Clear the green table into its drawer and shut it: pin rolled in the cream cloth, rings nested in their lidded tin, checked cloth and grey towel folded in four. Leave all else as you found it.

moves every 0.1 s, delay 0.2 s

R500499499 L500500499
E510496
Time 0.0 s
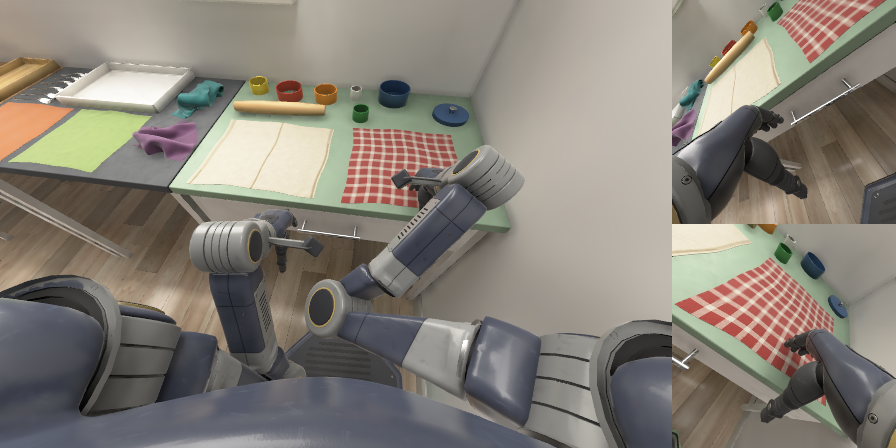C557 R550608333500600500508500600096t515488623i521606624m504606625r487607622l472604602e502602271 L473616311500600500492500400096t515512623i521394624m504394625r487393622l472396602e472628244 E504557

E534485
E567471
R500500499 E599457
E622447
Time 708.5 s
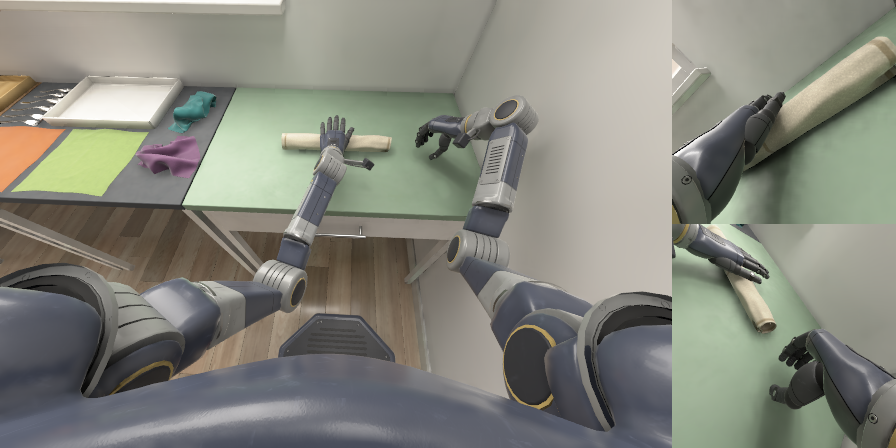C560 R570621385490598514444483581039t515520624i521574625m504574625r488575622l472577610e572609292 L504637402503586551495551414030t556397575i527357597m505347602r483355598l460378585e471619282 E503560

L499503510
L499503509
L499503509
L499503509t501500500
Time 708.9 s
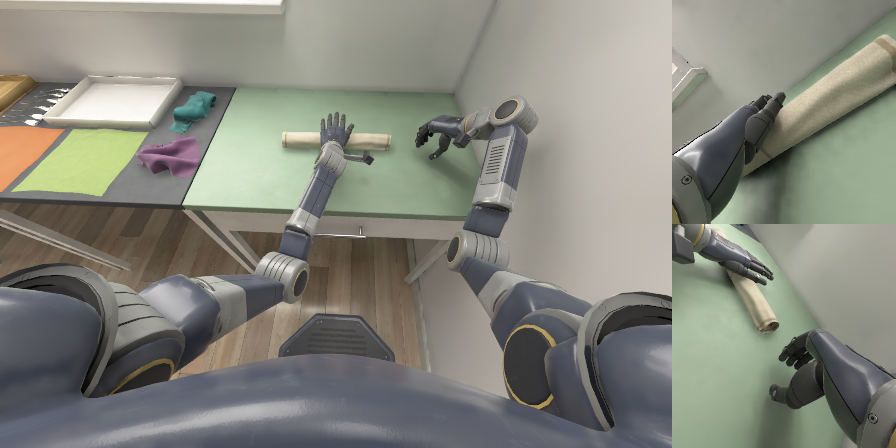C560 R570621385490598514444483581039t515520624i521574625m504574625r488575622l472577610e572609292 L504637406503586551495551414030t556397576i527357597m505347602r483355598l460378585e472617285 E503560

L499503509
L499503510
L498503510t502501499
L499503509t501500499
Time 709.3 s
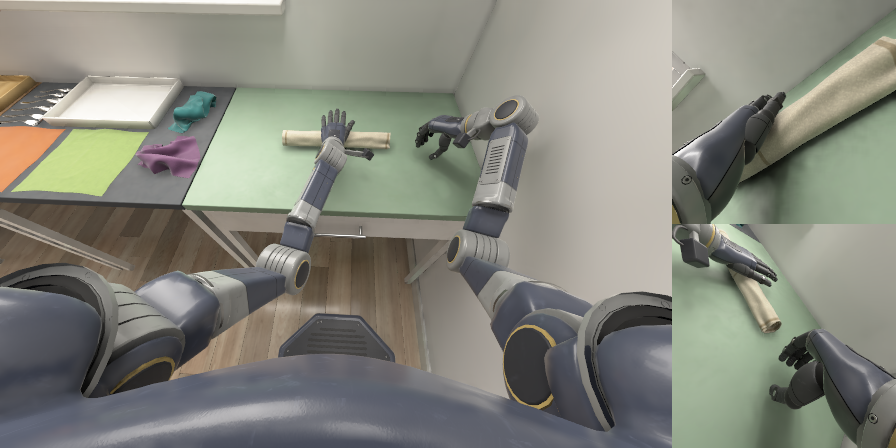C560 R570621385490598514444483581039t515520624i521574625m504574625r488575622l472577610e572609293 L504636411503586551495551414029t556397575i527357597m505347602r483355598l460378585e473614289 E503560

L500503509
L499503509
L499503509t500500501
L499503506
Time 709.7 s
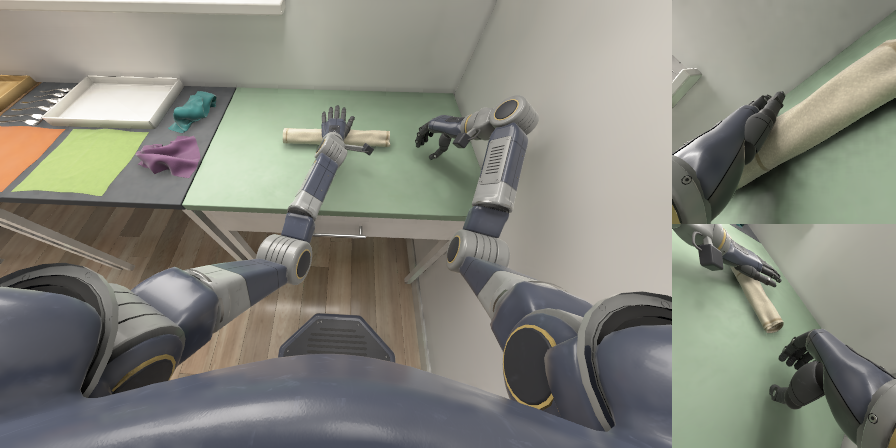C560 R570621385490598514444483581039t515520624i521574625m504574625r488575622l472577610e572609292 L504636415503586550495550414029t556396574i527357597m505347602r483355598l460378585e474610293 E503560

Lt499500500
Lt501500500
L498503499t500500499
Lt501500500
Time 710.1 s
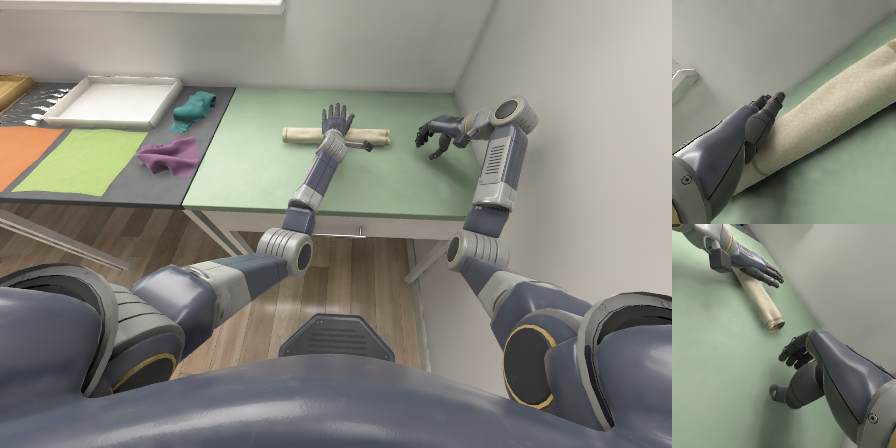C560 R570621385490598514444483581039t515520624i521574625m504574625r488575622l472577610e572609292 L505636417503586550495550414029t555396575i527357597m505347602r483355598l460378585e474609295 E503560

hold
hold
hold
L496502498t501500500
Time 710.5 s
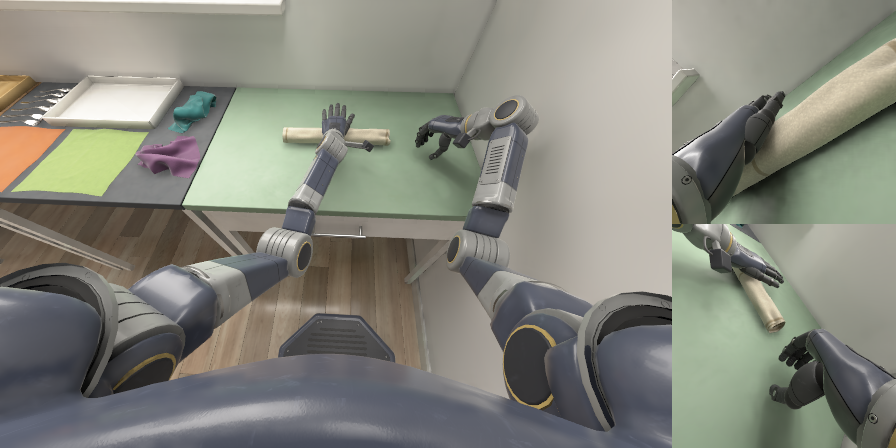C560 R570621385490598514444483581039t515520624i521574625m504574625r488575622l472577610e572609292 L505636417503586550495550414029t556396574i527357597m505347602r483355598l460378585e474609295 E503560

L495502499
L493501499t501501500
L491501499
L489501499t498500501
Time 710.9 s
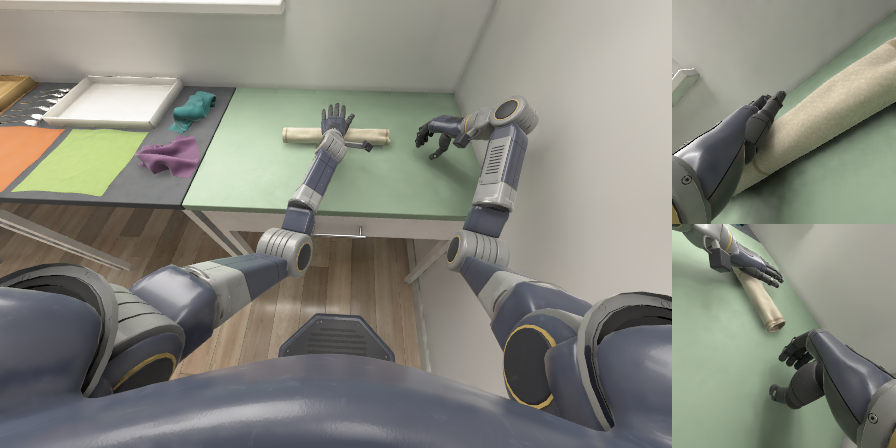C560 R570621384490598514444483581039t515520624i521574625m504574625r488575622l472577610e572609292 L504636417503586550495550414030t558397574i527357597m505347602r483355598l460378585e474609295 E503560

L487501499
L485502500t497499501
L484502500t499500500
L483502500t499500500
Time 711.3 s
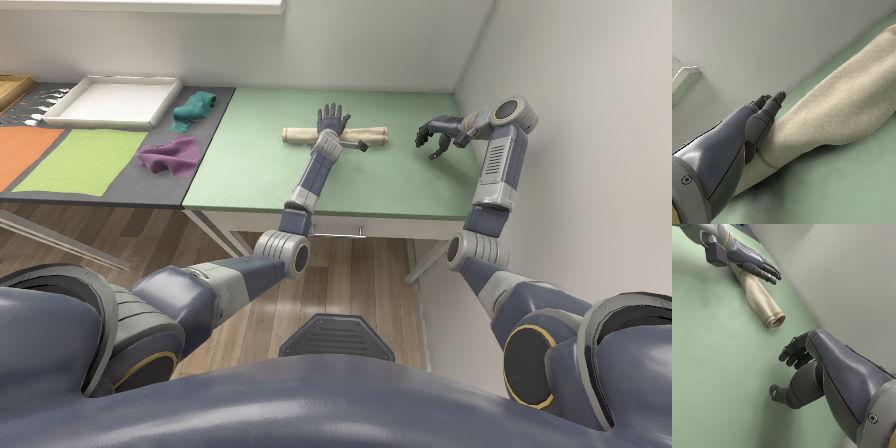C560 R570621384490598514444483581039t515520624i521574625m504574625r488575622l472577610e572609292 L499636417503586550495550414030t556397575i527357597m505347602r483355598l460378585e472610294 E503560

L482502500t499500500
L482503500t499499500
L482503500
L482502500
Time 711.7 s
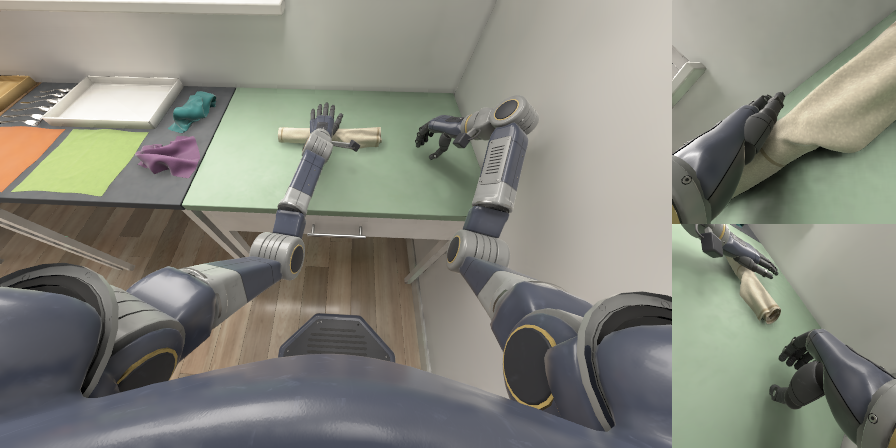C560 R570621384490598514444483581039t515520624i521574625m504574625r488575622l472577610e572609292 L494636418502586550495550414030t556397575i527357597m505347602r483355598l460378585e470611294 E503560

L483502499t498499500
L488502499t499500500
Lt500500499
L497502499
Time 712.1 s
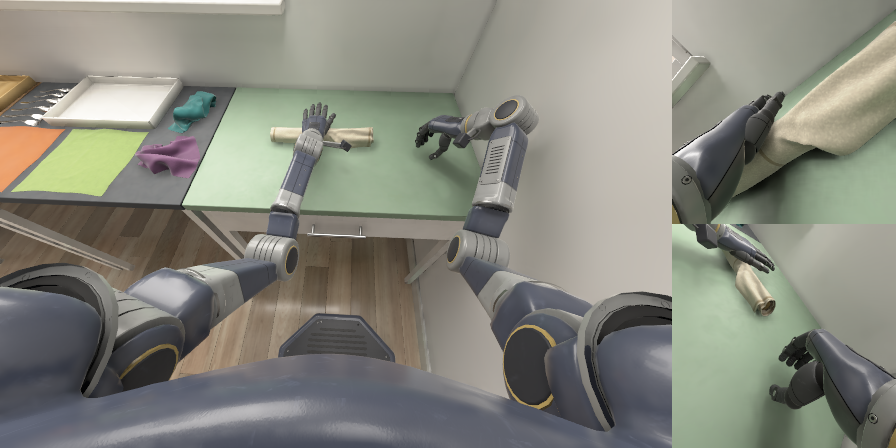C560 R570621384490598514444483581039t515520624i521574625m504574625r488575622l472577610e572609292 L488636418502586550495550414029t555396574i527357597m505347602r483355598l460378585e466613294 E503560

hold
L499499499
L499498499t500500501
L499496500t500500501
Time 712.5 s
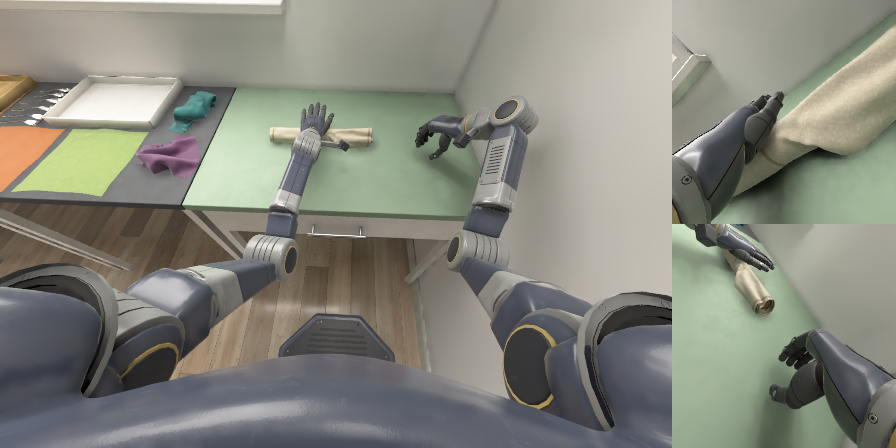C560 R570621384490598514444483581039t515520624i521574625m504574625r488575622l472577610e572609292 L488636418503586550495550414029t555396573i527357597m505347602r483355598l460378585e466613294 E503560

L498492499
L498489499
L499489498t501501500
L499489498
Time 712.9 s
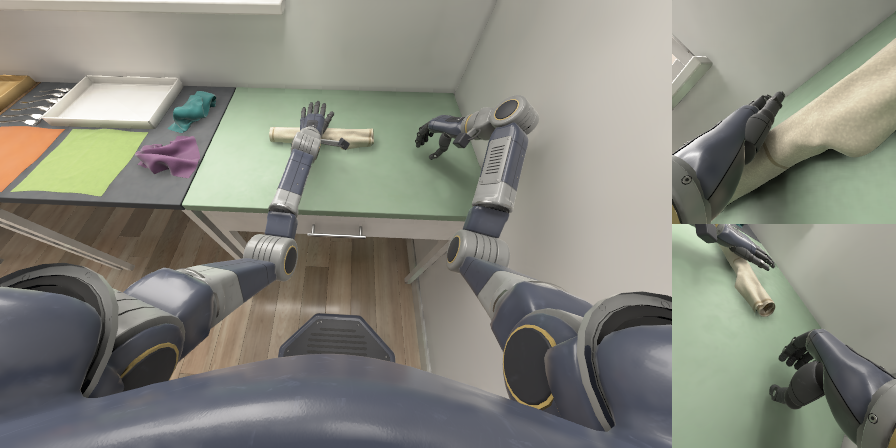C560 R570621384490598514444483581039t515520624i521574625m504574625r488575622l472577610e572609292 L487634418502586550495550414029t556396574i527357597m505347602r483355598l460378585e466613294 E503560

L499487496498500500500t500501500
L498484494496500500500t500499500
L497480492495500500500
L496478490493500500500
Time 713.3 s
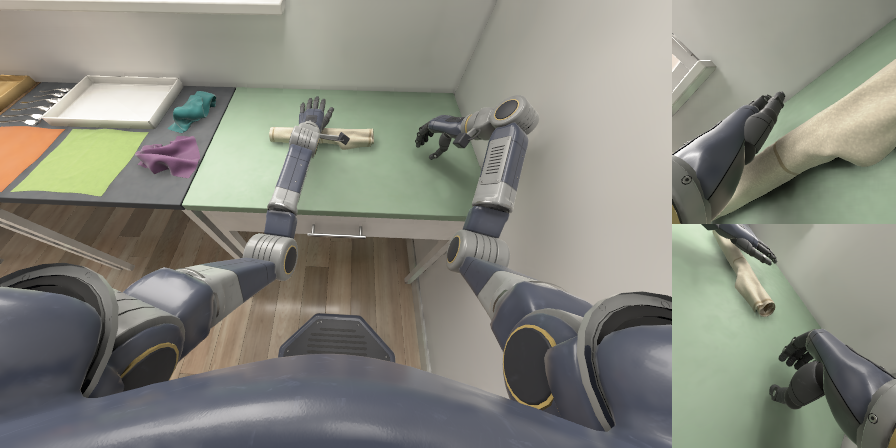C560 R570621384490598514444483581039t515520624i521574625m504574625r488575622l472577610e572609292 L487628416502588548495548412029t556397574i527357597m505347602r483355598l460378585e466612294 E503560

L496476488492500500500
L496475488492500500500
L496475488492500500500
L496477488492500501500
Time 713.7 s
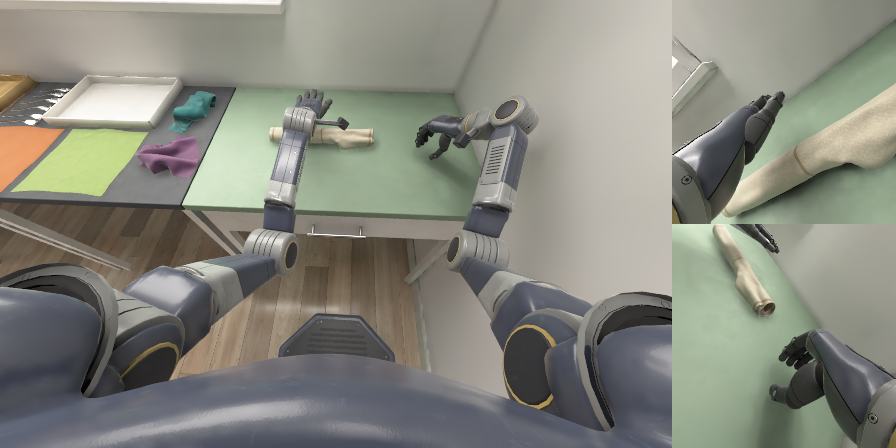C560 R570621384490598514444483581039t515520624i521574625m504574625r488575622l472577610e572609292 L486620412502592539495539408029t556396574i527357597m505347602r483355598l460378585e466611296 E503560

L497484491
L499493496498500500500
hold
hold
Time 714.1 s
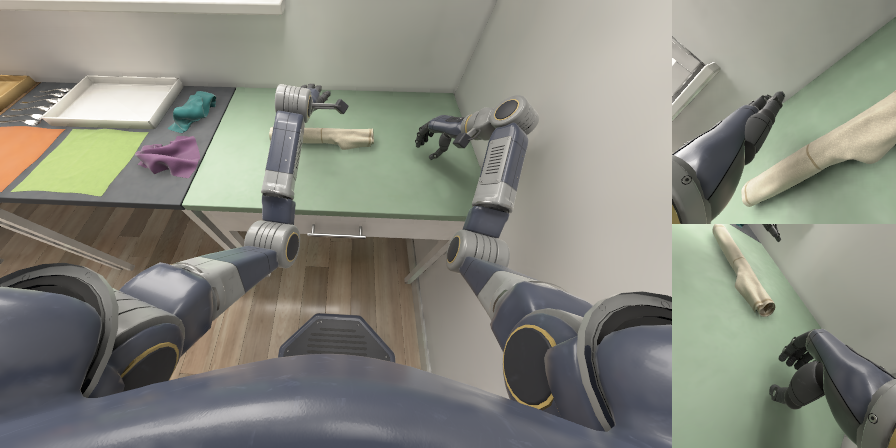C560 R570621384490598514444483581039t515520624i521574625m504574625r488575622l472577610e572609292 L484612408501595531495531405029t556396574i527357597m505347602r483355598l460378585e467608299 E503560

hold
Lt507505503i499503504m500501501
Lt522527517i497512513m499510509r501504504l500500501
Lt518557536i495524521m499524518r502515513l503504506
Lt488582546i495532522m499533518r503521517l507511512
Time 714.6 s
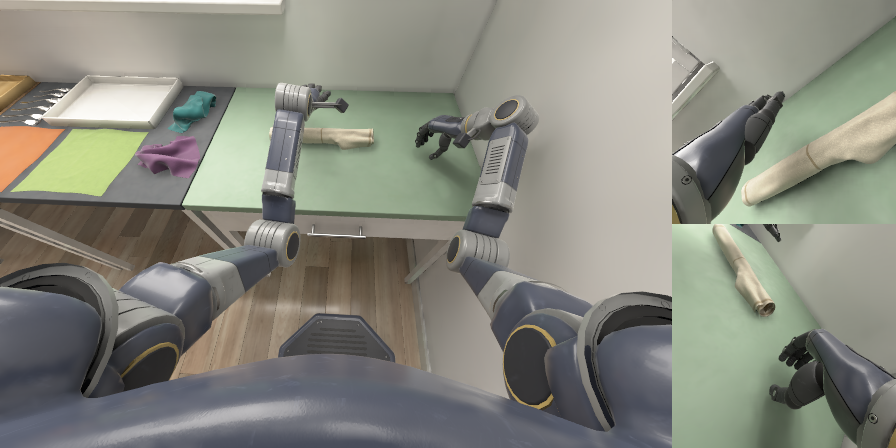C560 R570621384490598514444483581039t515520624i521574625m504574625r488575622l472577610e572609292 L485612408502595531495531405030t559398576i527358599m505348603r483355598l460377585e468607299 E503560

Lt442591534m500534513r504526517l509513513
Lt447562516i499514507m500523506r503521511l508513511
Lt463534500r502516506l505508506
Lt487512497m500504501
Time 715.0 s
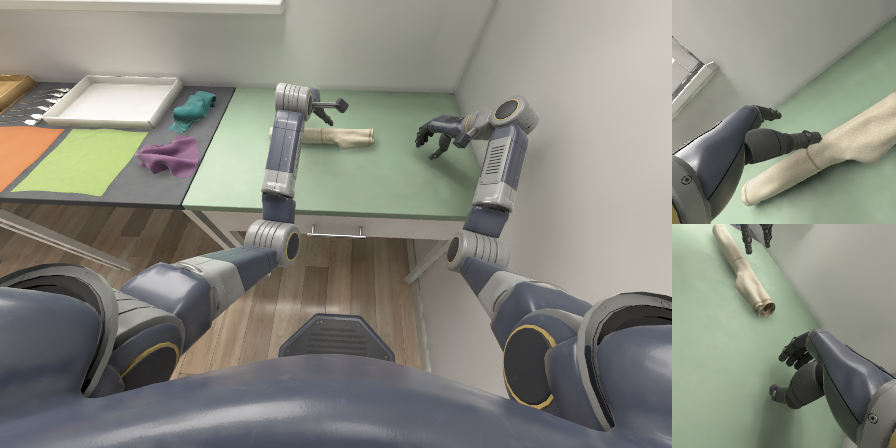C560 R570621384490598514444483581039t515520624i521574625m504574625r488575622l472577610e572609292 L485612408501595531495531405088t540492626i521391623m504386624r487381618l468389597e468607299 E503560

Lt493499500i500502501m500504501r500506501l501503502
L503502500495500500500i500505501m500506500r500506500l501504502
L508506501490500500500t498495501m500507500r500506500l501505503
L510508502489500500500t499495500i500506500r500505500l501505503
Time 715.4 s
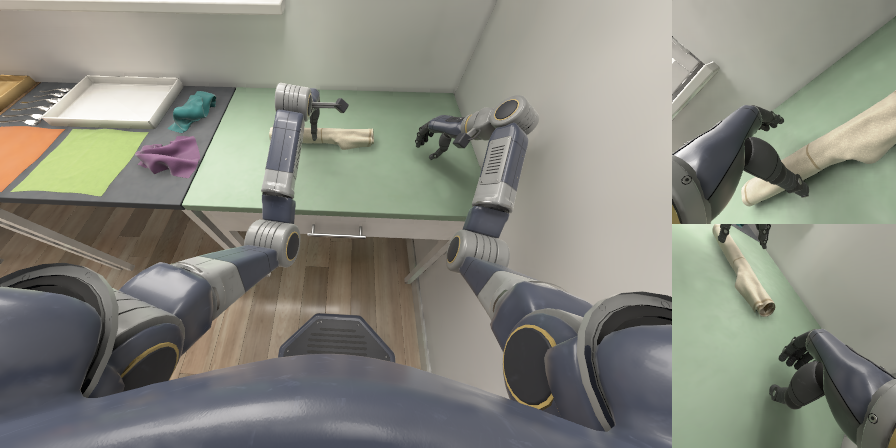C560 R570621384490598514444483581039t515520624i521574625m504574625r488575622l472577610e572609292 L485612408501595531495531405096t517511624i521395625m504394625r488393621l471395602e468607299 E503560

L508509501490500501500t500496500i500505500m500505500r500506500l500505502
L504509500494500501500t500496500m500505500r500505500l500502501
L502509499t500496500m500502500r500504500l500502501
L500510498t500499500i500501500m500502500
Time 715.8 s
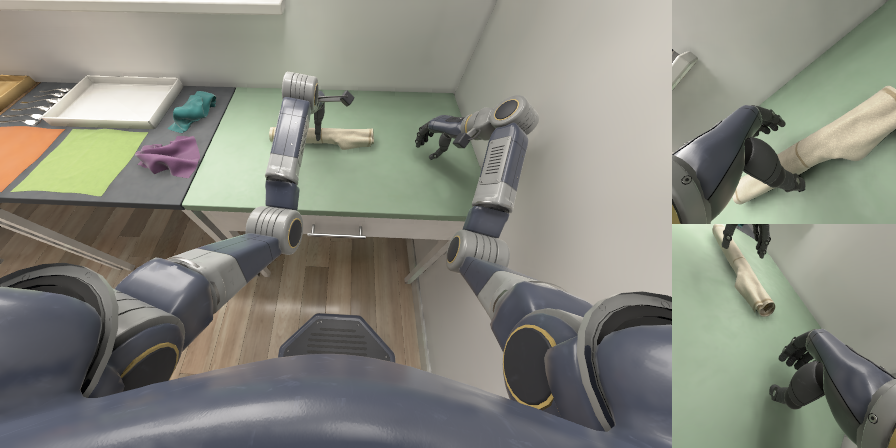C560 R570621384490598514444483581039t515520624i521574625m504574625r488575622l472577610e572609292 L488617408500599515494515401085t515503625i521404625m504402625r488402621l472403606e470600305 E503560

L500510499t500497500i500502500r500502500
L500509499t500500499i500501500l500499500
L499509499t500496500i500502500m500501500l500501500
L499510499t500501500i500501500m500502500
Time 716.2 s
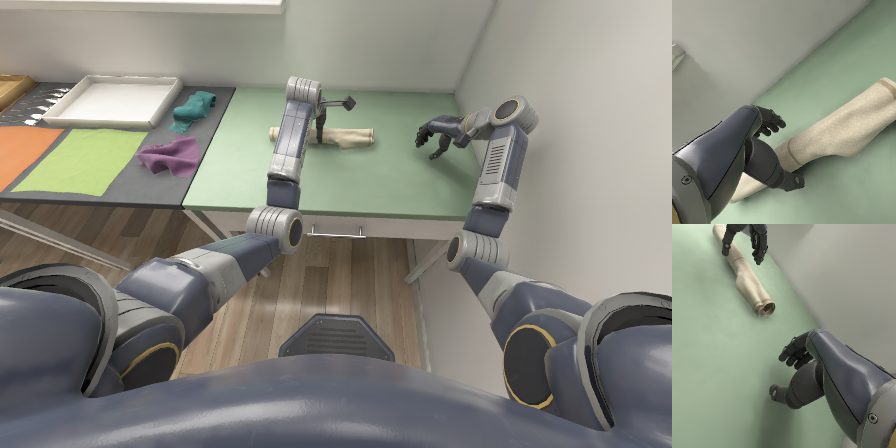C560 R570621384490598514444483581039t515520624i521574625m504574625r488575622l472577610e572609292 L489621408500599514495514401080t515500625i521406626m504405625r488405621l472404607e470602304 E503560

L499510499t500497500i500502500m500502500r500503500l500502501
L499507499t500495500i500505500m500505500r500506500l500503501
L499503499t500495500m500505500
Li500504500m500505500r500504500l500502501
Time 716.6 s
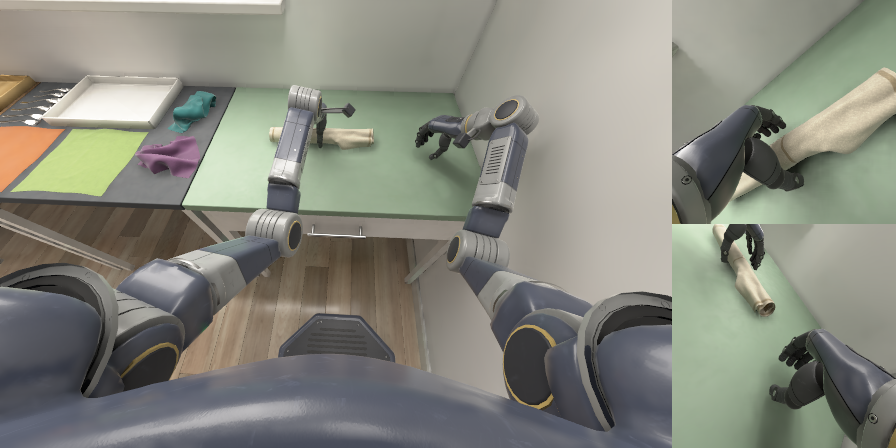C560 R570621384490598514444483581039t515520624i521574625m504574625r488575622l472577610e572609292 L489626408500599514494514401076t515498624i521408625m504407625r488407621l473408608e469603303 E503560

Lt500496500m500501500
L500499499t500499500m500502500
Lm500501500
hold
hold
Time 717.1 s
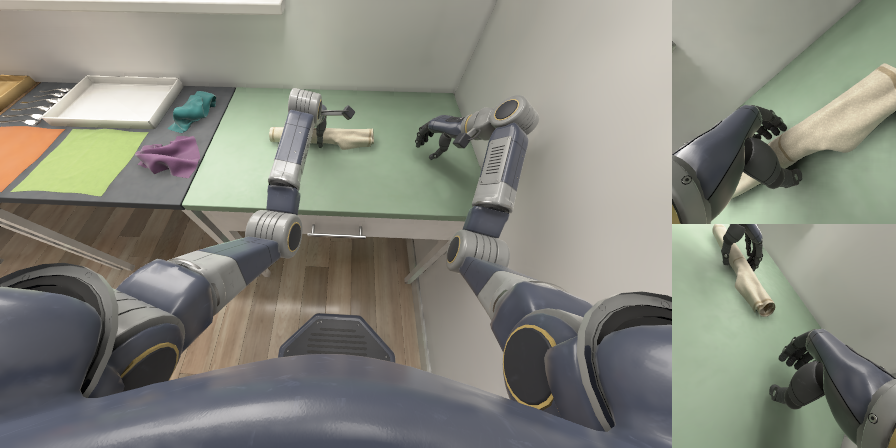C560 R570621384490598514444483581039t515520624i521574625m504574625r488575622l472577610e572609292 L489626408500599514494514401066t515493624i521412625m504412625r488412621l473410609e469603303 E503560

hold
L499498499
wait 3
Lt500496500i500505500m500505500r500505500l500504500
hold
Lt500496500l500504500
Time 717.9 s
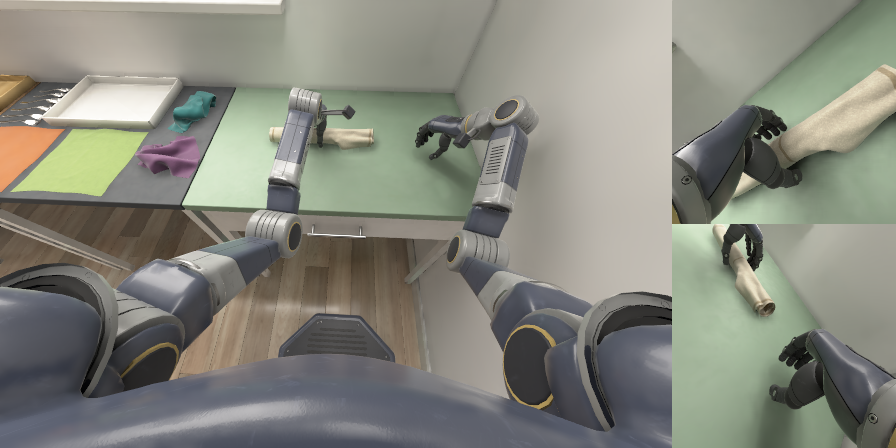C560 R570621384490598514444483581039t515520624i521574625m504574625r488575622l472577610e572609292 L489626408500599514494514401065t515493624i521413625m504413625r488412621l473410609e469603303 E503560

Lt500495500i500502500
Lt500499500m500502500r500502500
Lt500496500i500505500m500505500r500505500l500505500
Lt500496500m500505500
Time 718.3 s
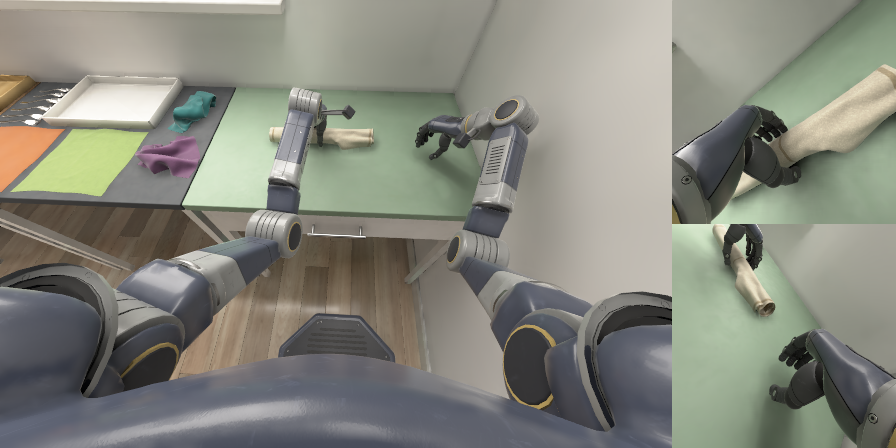C560 R570621384490598514444483581039t515520624i521574625m504574625r488575622l472577610e572609292 L489626408500599514494514401055t515488624i521418625m504417625r488417621l473415609e469603303 E503560

Li500505500m500505500r500505500l500504500
Lt500496500i500505500m500505500r500505500l500504500
Lt500496500i500505500m500505500r500505500l500504500
Lt500496500i500505500m500505500r500505500l500504500
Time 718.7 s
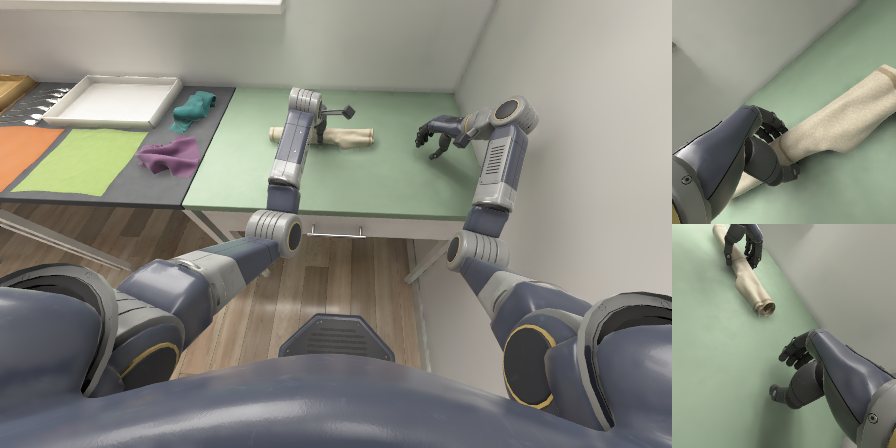C560 R570621384490598514444483581039t515520624i521574625m504574625r488575622l472577610e572609292 L489626408500599514494514401046t515484624i521423626m504423625r488423621l473420609e469603303 E503560

Lt500496500i500506500m500505500r500505500l500504500
Lt499495500i500506500m500506500l500504500
Lt499499500i500507500m500506500r500505500l500504500
Li500507499m500507499r500505500l500505500
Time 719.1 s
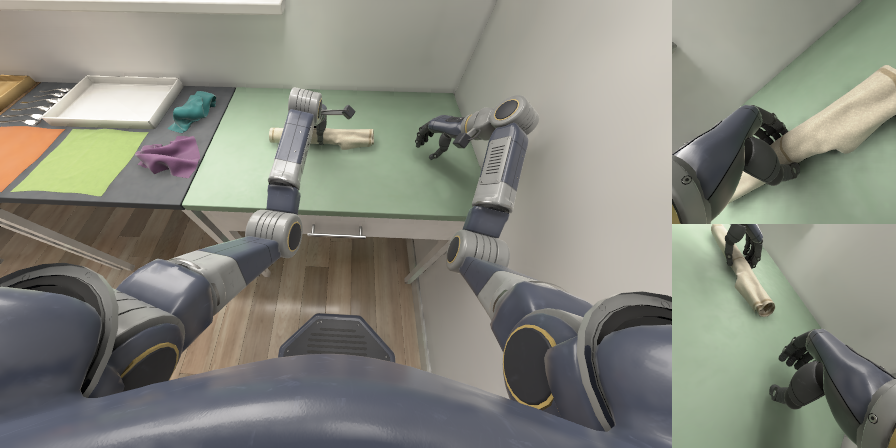C560 R570621384490598514444483581039t515520624i521574625m504574625r488575622l472577610e572609292 L489626408500599514494514401042t516484625i521426626m504426626r488427622l473425609e469603303 E503560

Li500508499m500507499r500505500l500505500
Lt500497499i500508499m500507499r500506500l500505500
Lm500507499r500506500l500505500
Lt500496499i500501499m500507499r500506499l500505500
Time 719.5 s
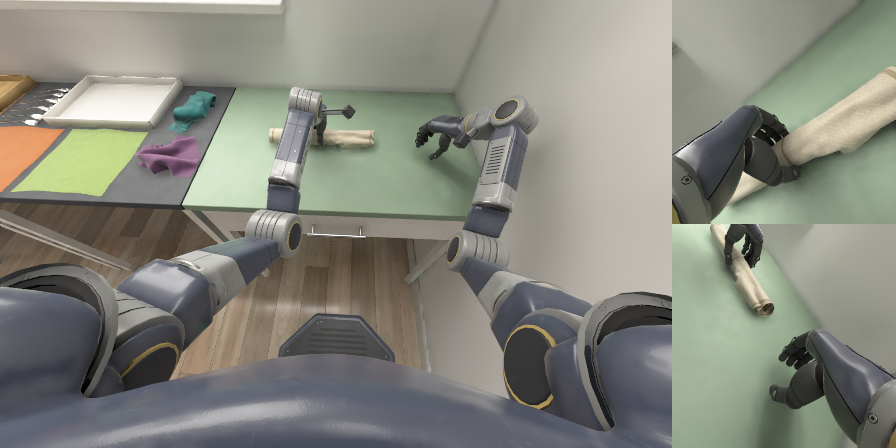C560 R570621384490598514444483581039t515520624i521574625m504574625r488575622l472577610e572609292 L489625409500599515494515401042t515488625i521431626m504431626r488431622l472432609e469603303 E503560

Lt499496500r500507499l500505500
Lt499491500i500504499m500502499l500503500
Lt500482498i500509498m500504498
Lt501473496i499513497m500506497
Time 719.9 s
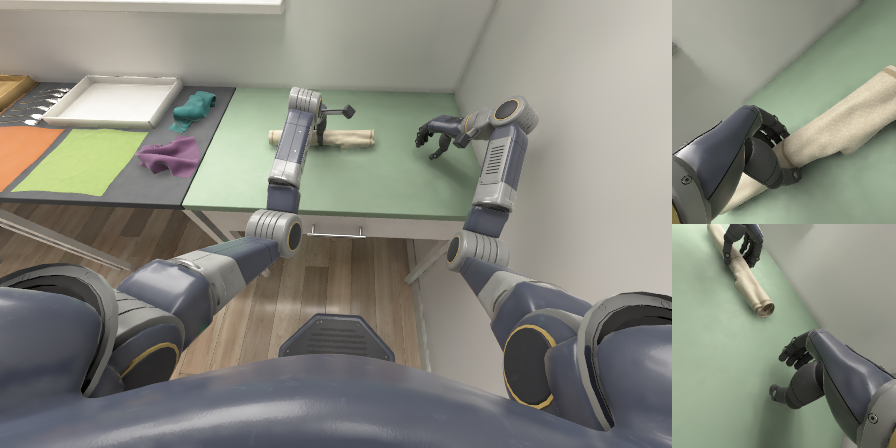C560 R570621384490598514444483581039t515520624i521574625m504574625r488575622l472577610e572609292 L489625408500599514494514401042t516491624i521433625m504434626r487435622l472437609e469603303 E503560

Lt501471495i499514496m500507497r501505498
hold
Lt501471495i500515496
Lr500504499
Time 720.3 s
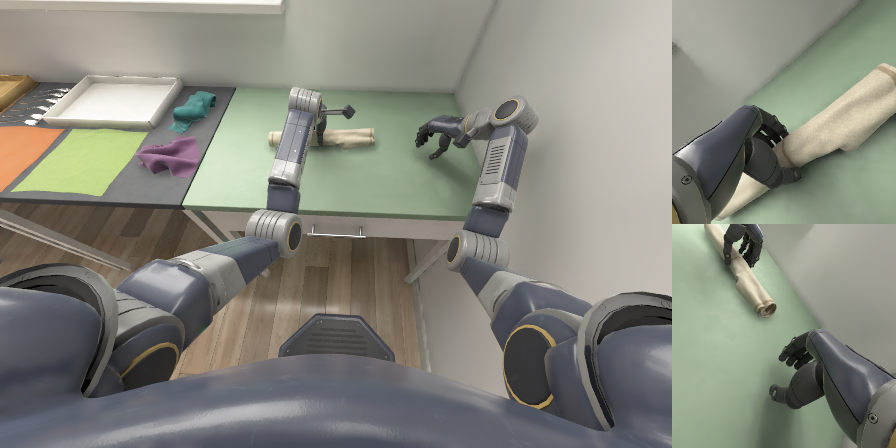C560 R570621384490598514444483581039t515520624i521574625m504574625r488575622l472577610e572609292 L489626408500599514494514401041t516489624i521433625m504434625r487436622l472439609e469603303 E503560

Lm501508497l500501500
hold
Li499516496
hold
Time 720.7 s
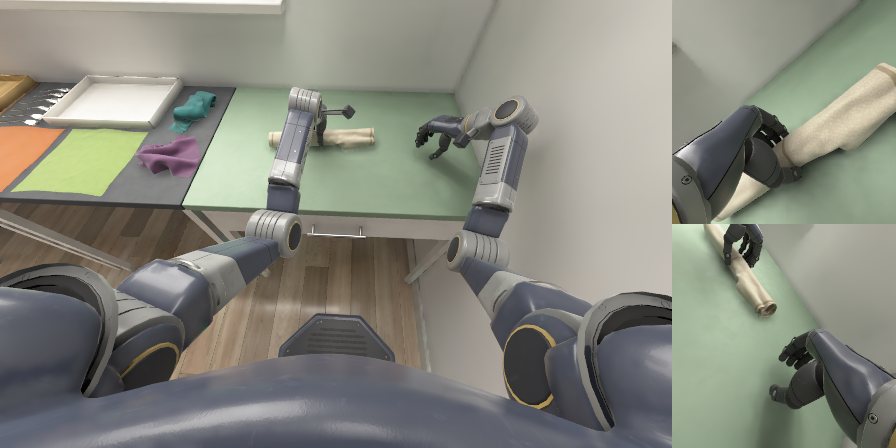C560 R570621384490598514444483581039t515520624i521574625m504574625r488575622l472577610e572609292 L489626408500599514494514401041t517489624i521433626m504434625r487436622l472439609e469603303 E503560

hold
L500497499
L500493498500500499500l500501500
L500490499m500509497r501505498
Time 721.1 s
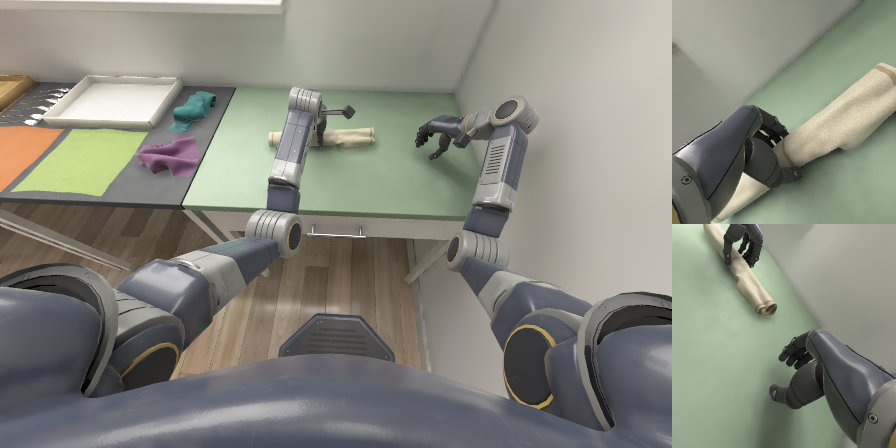C560 R570621384490598514444483581039t515520624i521574625m504574625r488575622l472577610e572609292 L489626408500599514494514401041t517489624i521433626m504434625r487436622l472440609e469603303 E503560

L499488499t500470495
L496488499500500500500
L493489500i500517495r500503499
L487491501
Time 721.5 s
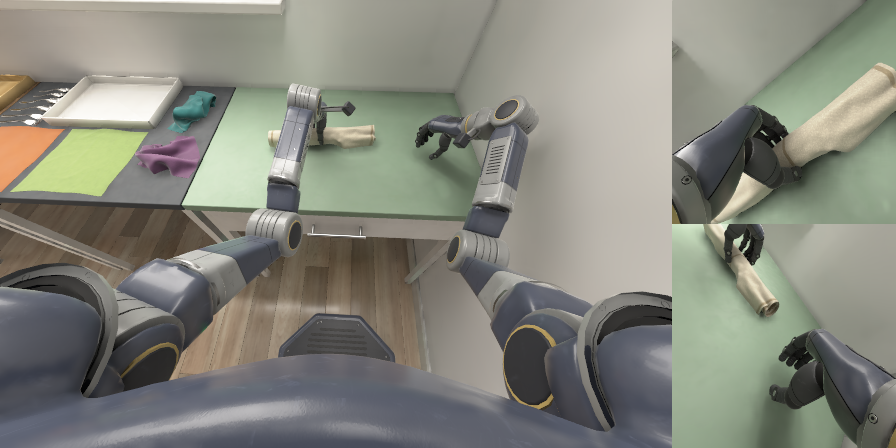C560 R570621384490598514444483581039t515520624i521574625m504574625r488575622l472577610e572609292 L489623408501599514495514401040t517490625i521433626m504435625r488437622l472441609e469602303 E503560

L481492501
L476493500
L474494500m501509497l500501500
L473495501
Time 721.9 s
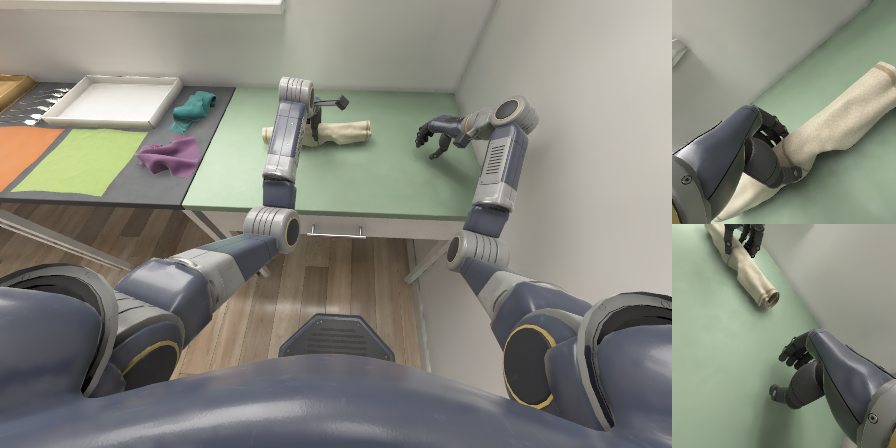C560 R570621384490598514444483581039t515520624i521574625m504574625r488575622l472577610e572609292 L484620409501599514495514401040t517490625i521433626m504435625r487437622l472441609e468602304 E503560

L473496501
L473496501t500469494
L475495501
L485495500
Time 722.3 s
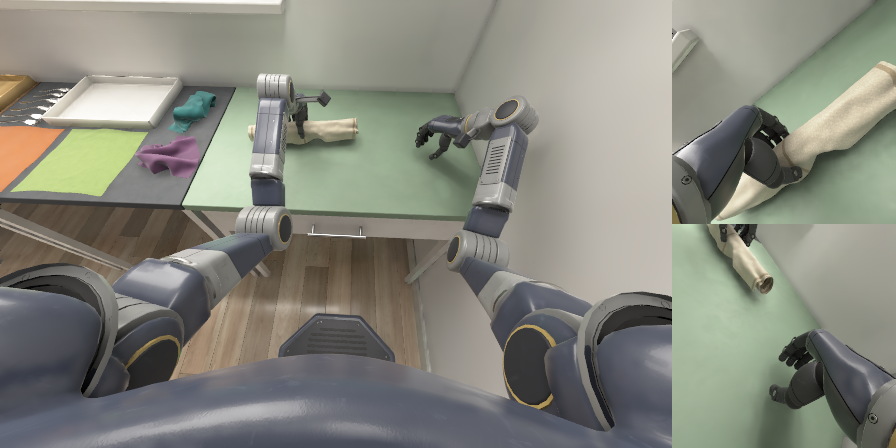C560 R570621384490598514444483581039t515520624i521574625m504574625r488575622l472577610e572609292 L471618410501599514494514401040t517490625i522434626m504435626r487437622l472442609e462602306 E503560

L495497499
hold
hold
hold
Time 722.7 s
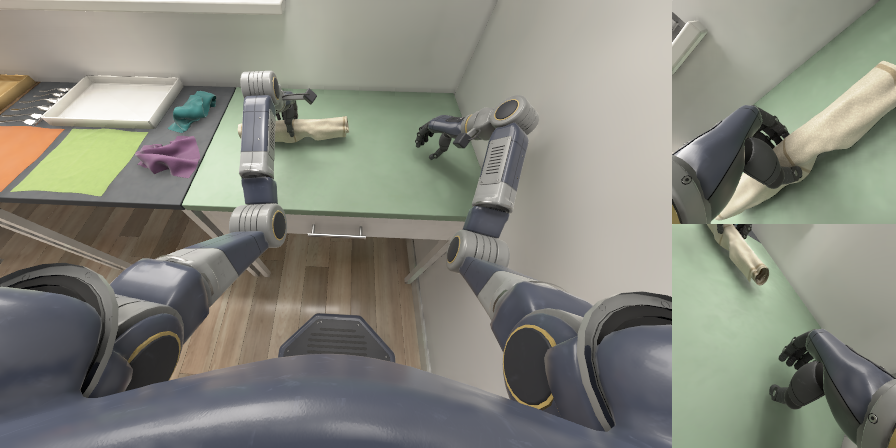C560 R570621384490598514444483581039t515520624i521574625m504574625r488575622l472577610e572609292 L466617410501599514494514401040t517490625i522434626m504435626r487437622l472442609e461602306 E503560

hold
hold
hold
hold
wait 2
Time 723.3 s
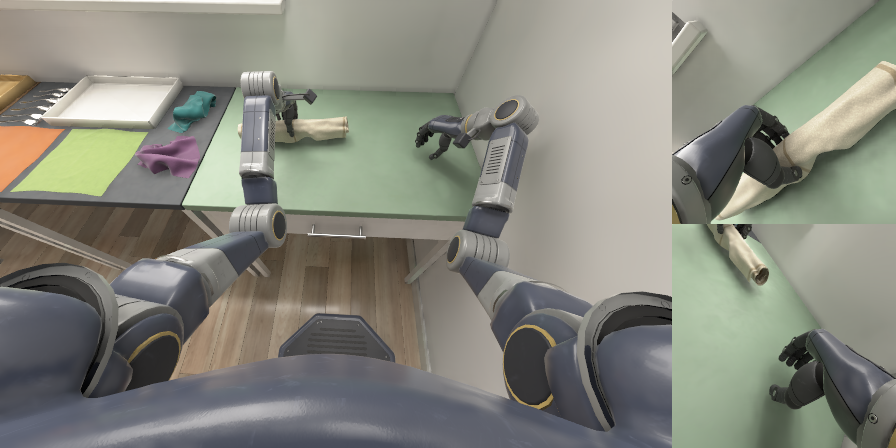C560 R570621384490598514444483581039t515520624i521574625m504574625r488575622l472577610e572609292 L466618410501599514495514401040t517490625i522434626m504435626r487437622l472442609e461602306 E503560

Li499517495
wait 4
Lm500510497
hold
hold
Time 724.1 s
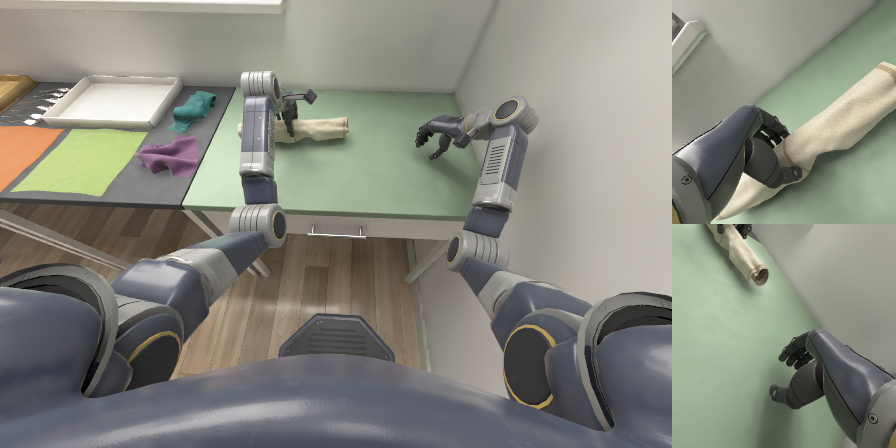C560 R570621384490598514444483581039t515520624i521574625m504574625r488575622l472577610e572609292 L466618410501599514495514401040t517490625i522434626m504435626r487437622l472442609e461602306 E503560

hold
hold
Lt500468494
Li499517495
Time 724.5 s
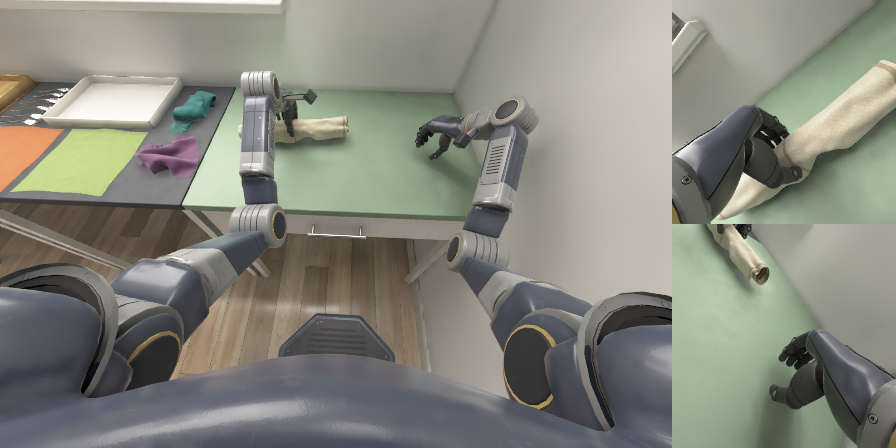C560 R570621384490598514444483581039t515520624i521574625m504574625r488575622l472577610e572609292 L466618410501599514495514401040t517490625i521434626m504435626r487437622l472442609e461602306 E503560

Ll500501500
Li499518495
hold
hold
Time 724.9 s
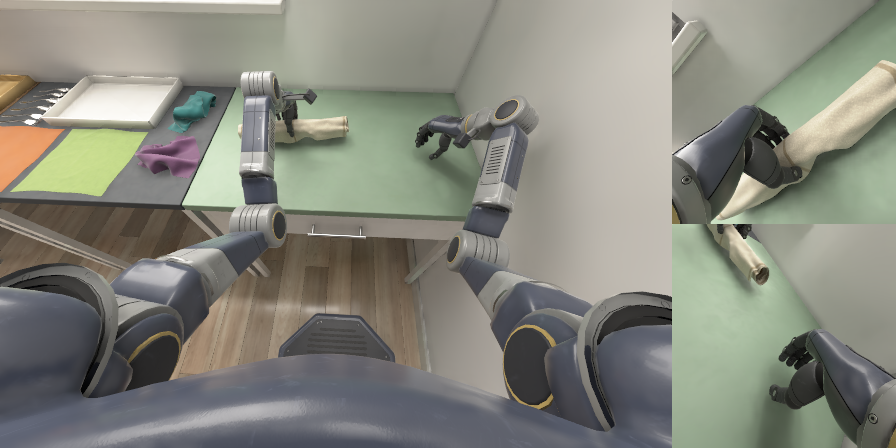C560 R570621384490598514444483581039t515520624i521574625m504574625r488575622l472577610e572609292 L466618410501599514495514401040t517490625i521434626m504435626r487437622l472442609e461602306 E503560

hold
Li499518494m501511496
hold
hold
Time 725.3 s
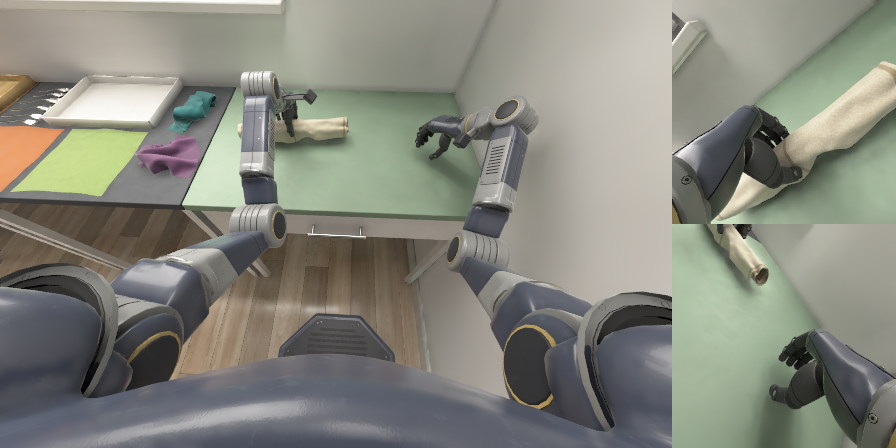C560 R570621384490598514444483581039t515520624i521574625m504574625r488575622l472577610e572609292 L466618410501599514495514401040t517490625i521434627m504435626r487437622l472442609e461602306 E503560

hold
hold
hold
hold
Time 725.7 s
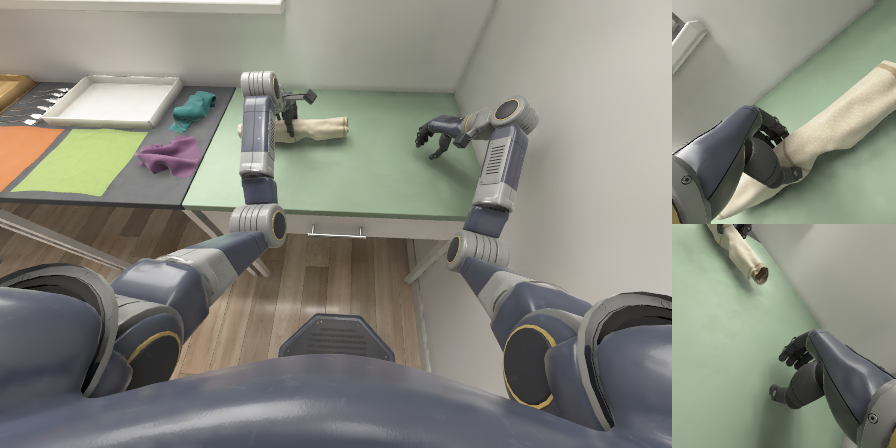C560 R570621384490598514444483581039t515520624i521574625m504574625r488575622l472577610e572609292 L466618410501599514495514401040t517490625i521434627m504435626r487437622l472442609e461602306 E503560

hold
hold
hold
hold
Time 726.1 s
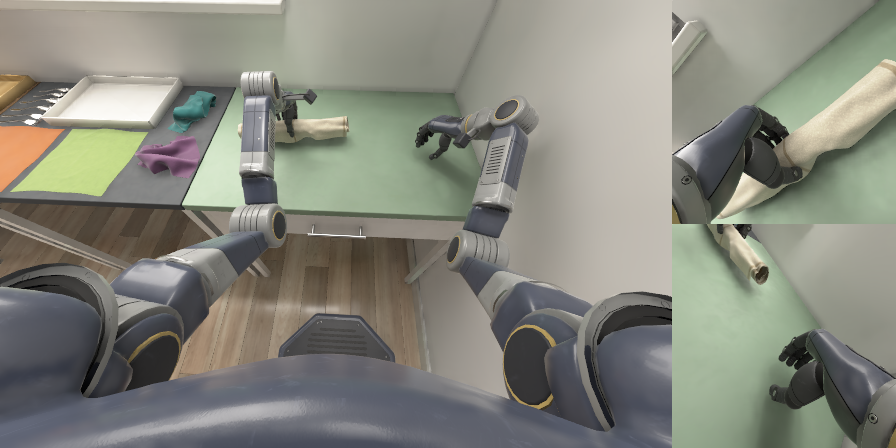C560 R570621384490598514444483581039t515520624i521574625m504574625r488575622l472577610e572609292 L466618410501599514495514401040t517490625i521434627m504435626r487437622l472442609e461602306 E503560

hold
hold
hold
hold
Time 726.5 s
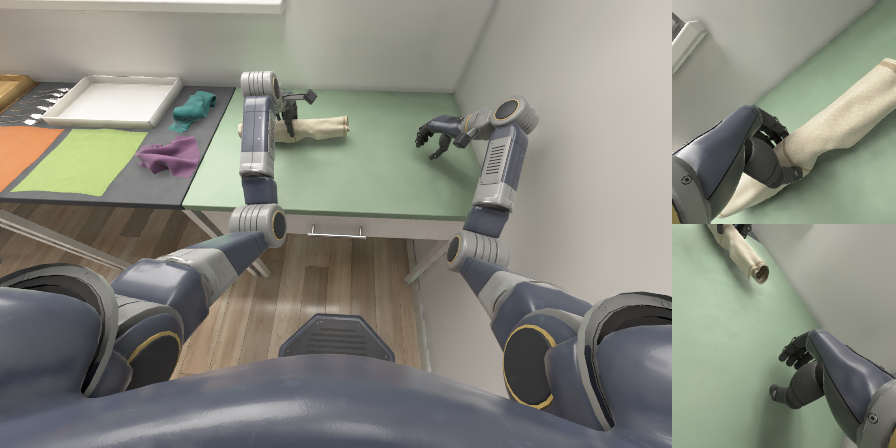C560 R570621384490598514444483581039t515520624i521574625m504574625r488575622l472577610e572609292 L466618410501599514495514401040t517490625i521434627m504435626r487437622l472442609e461602306 E503560

hold
hold
hold
hold
L490499501
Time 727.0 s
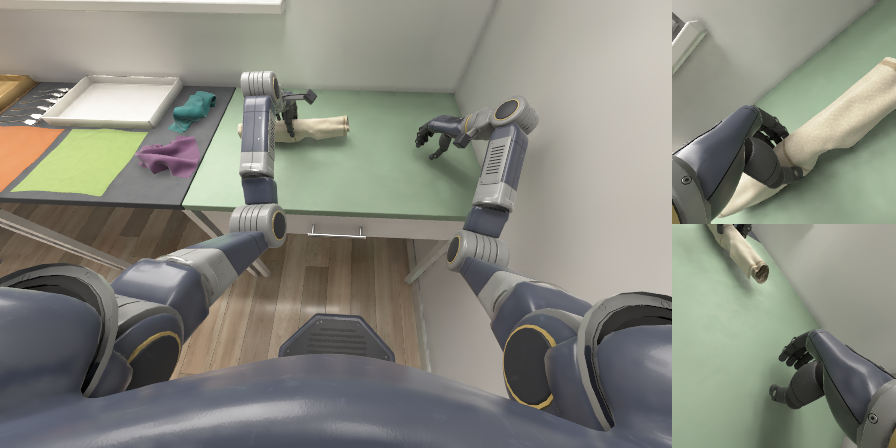C560 R570621384490598514444483581039t515520624i521574625m504574625r488575622l472577610e572609292 L466618410501599514495514401040t518490625i521435627m504435626r487436622l472442609e461602306 E503560

L480500503500501500500
L475501504
L476501504
L476500504
